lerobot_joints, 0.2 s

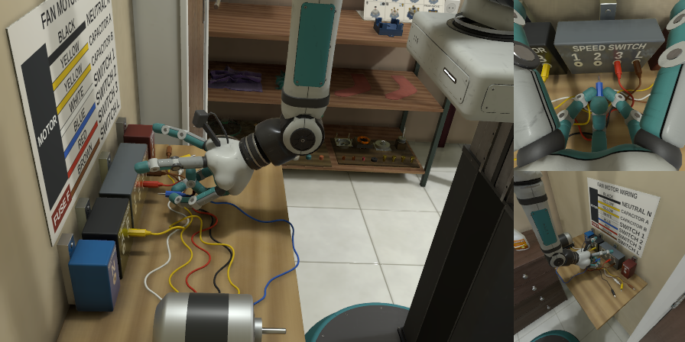R joints -23 57 123 25 -56 144, 596 135 56, 83 -3 -56, -47 -57 -67, 86, tips 0 -119 127, 112 -36 129, 7 11 146, 12 -17 93, -12 -3 145. Torso joints 863. Base. Camera 492 847 556, -4 -85 -53, -100 1 7
{"j1.pos": -23.1, "j2.pos": 57.4, "j3.pos": 122.9, "j4.pos": 24.8, "j5.pos": -56.3, "j6.pos": 144.3, "grip.pos": 55, "thumb_x.pos": 0.0, "thumb_y.pos": -118.8, "thumb_z.pos": 127.3, "index_x.pos": 112.2, "index_y.pos": -36.1, "index_z.pos": 129.2, "middle_x.pos": 7.4, "middle_y.pos": 11.5, "middle_z.pos": 145.6, "ring_x.pos": 12.1, "ring_y.pos": -17.0, "ring_z.pos": 93.0, "little_x.pos": -11.9, "little_y.pos": -3.2, "little_z.pos": 144.6, "t1.pos": 863.3, "forward.pos": 0.0, "left.pos": 0.0, "turn_left.pos": 0.0}

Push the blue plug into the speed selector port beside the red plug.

{"j1.pos": -22.6, "j2.pos": 57.6, "j3.pos": 121.6, "j4.pos": 24.6, "j5.pos": -55.3, "j6.pos": 143.7, "grip.pos": 52, "thumb_x.pos": 0.0, "thumb_y.pos": -118.9, "thumb_z.pos": 127.1, "index_x.pos": 112.2, "index_y.pos": -36.0, "index_z.pos": 129.2, "middle_x.pos": 3.4, "middle_y.pos": 8.2, "middle_z.pos": 143.0, "ring_x.pos": 12.0, "ring_y.pos": -16.9, "ring_z.pos": 93.0, "little_x.pos": -7.3, "little_y.pos": -0.4, "little_z.pos": 142.0, "t1.pos": 863.3, "forward.pos": 0.1, "left.pos": 0.0, "turn_left.pos": 0.0}
